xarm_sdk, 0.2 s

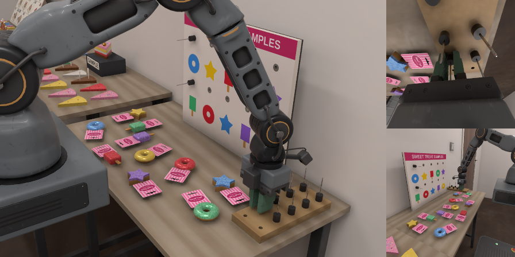R 498 -176 35, -1 0 -100, 0 -100 0, 15. Camera -63 -700 571, 52 73 -43, 82 -57 3
arm.set_servo_cartesian([497.6, -176.0, 35.2, -179.9, 0.3, -0.2])
arm.set_gripper_position(132)

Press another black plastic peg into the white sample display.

arm.set_servo_cartesian([497.6, -176.0, 38.1, -180.0, 0.3, -0.3])
arm.set_gripper_position(0)
